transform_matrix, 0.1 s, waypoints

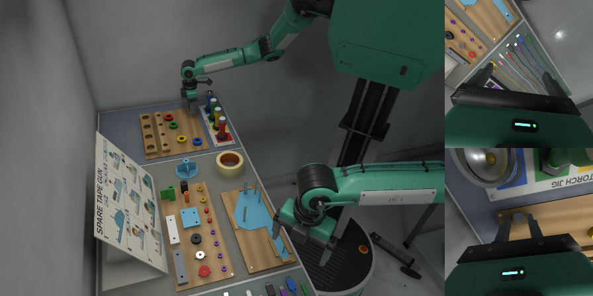R 96 -749 28, 0 0 -100, 65 76 1, 38. L 651 32 253, 0 0 -100, 0 100 0, 110. Base. Camera 1105 118 929, -62 -42 -66, -57 82 1
right matrix: -0.760 0.650 0.004 0.096 0.650 0.760 0.004 -0.749 0.000 0.006 -1.000 0.028; gripper: 0.038
left matrix: -1.000 -0.001 -0.002 0.651 -0.001 1.000 0.002 0.032 0.002 0.002 -1.000 0.253; gripper: 0.110
base: 0.000 0.000 0.000

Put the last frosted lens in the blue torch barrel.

right matrix: -0.762 0.648 -0.006 0.096 0.648 0.762 -0.003 -0.749 0.003 -0.006 -1.000 0.017
left matrix: -1.000 -0.001 -0.001 0.651 -0.001 1.000 0.001 0.031 0.001 0.001 -1.000 0.254
